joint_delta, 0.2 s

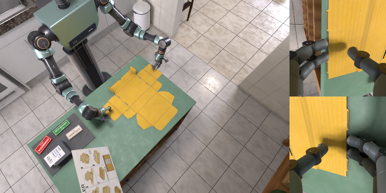R joints 19 16 86 40 -104 97, 516 -242 23, 1 40 -91, -2 -91 -40, 29, tips 0 -24 146, 12 22 146, -12 23 146. L joints 23 21 78 44 -103 90, 528 292 24, -1 -41 -91, -2 -91 41, 30, tips 0 24 146, 12 -23 147, -12 -22 146. Torso joints 795. Base. Camera 1003 -370 1251, -27 30 -91, 76 65 -1

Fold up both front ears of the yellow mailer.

R503487495487500499501t500500500i500501501m500501501 L499488503489500504501t500500500i500500500m500498500 B500500500
